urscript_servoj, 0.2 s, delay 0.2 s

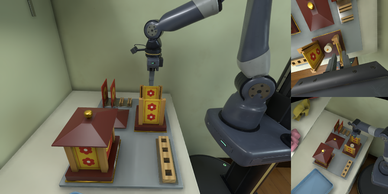R joints 25 24 92 0 64 -17, 431 -170 193, 0 0 -100, -14 -99 0, 20. Torso joints 469. Base. Camera 563 449 477, -15 -85 -50, -99 15 4
servoj([0.4277, 0.4125, 1.6093, -0.0034, 1.1195, -0.2889])
rq_move(209)
set_torso([0.469])
set_base([0.000, 0.000, 0.0000])

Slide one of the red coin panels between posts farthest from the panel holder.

servoj([0.4396, 0.5344, 1.3766, 0.0013, 1.2336, -0.6933])
set_base([0.000, 0.000, 0.0002])
